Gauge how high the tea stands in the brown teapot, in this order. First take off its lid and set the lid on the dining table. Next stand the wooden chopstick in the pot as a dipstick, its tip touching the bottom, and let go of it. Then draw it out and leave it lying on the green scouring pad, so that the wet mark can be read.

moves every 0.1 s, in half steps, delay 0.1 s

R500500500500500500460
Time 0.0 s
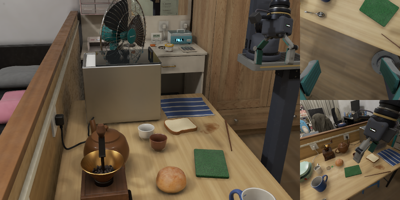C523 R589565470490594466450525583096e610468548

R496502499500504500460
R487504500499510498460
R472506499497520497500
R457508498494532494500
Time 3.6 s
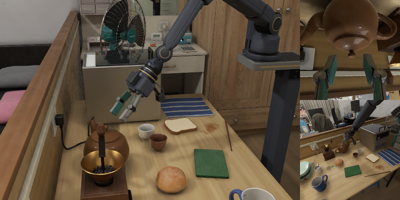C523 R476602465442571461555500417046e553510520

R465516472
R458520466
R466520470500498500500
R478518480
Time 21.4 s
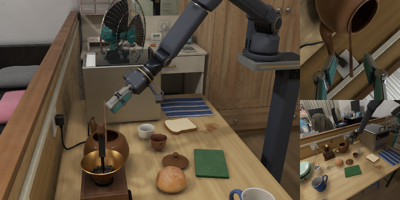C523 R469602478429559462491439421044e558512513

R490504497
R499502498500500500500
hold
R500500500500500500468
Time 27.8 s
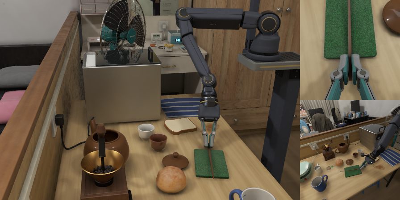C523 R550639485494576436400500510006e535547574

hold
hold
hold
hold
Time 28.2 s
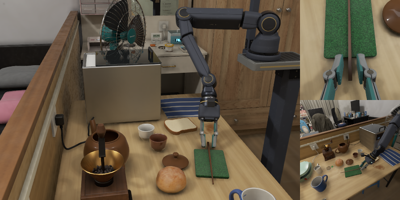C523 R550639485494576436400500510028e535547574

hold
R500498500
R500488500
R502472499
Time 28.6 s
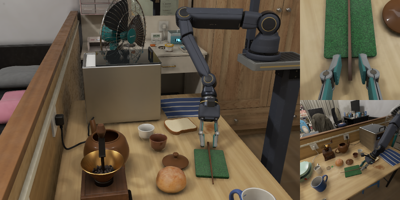C523 R550639485494576436400500510030e535546574

R501448502
R499426503
R499404509
R500392513
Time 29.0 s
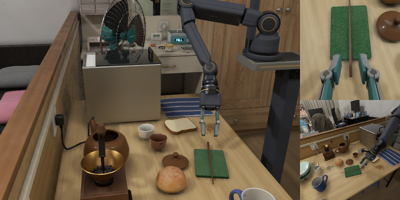C523 R551626485493577436400500510030e536535574

R502398512
R502416512
R501442508
R499464504
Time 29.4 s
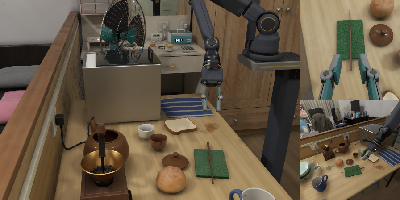C523 R551605488493577436400499510030e545510576

R501484502
R500496500
hold
hold
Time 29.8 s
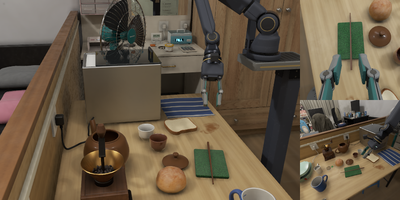C523 R551602489494577436400500510030e549505577

hold
hold
hold
hold
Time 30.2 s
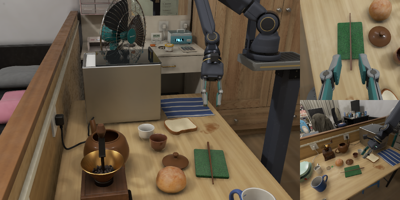C523 R551602489494576436400500510030e548505577

hold
hold
hold
hold
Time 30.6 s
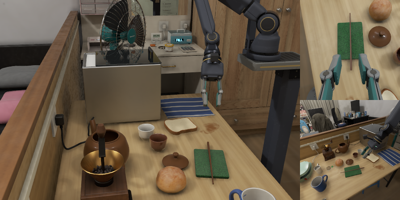C523 R551602489494576436400500510030e548505577

hold
hold
hold
hold
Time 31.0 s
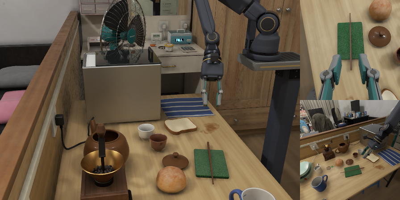C523 R551602489494576436400500510030e548505577

done
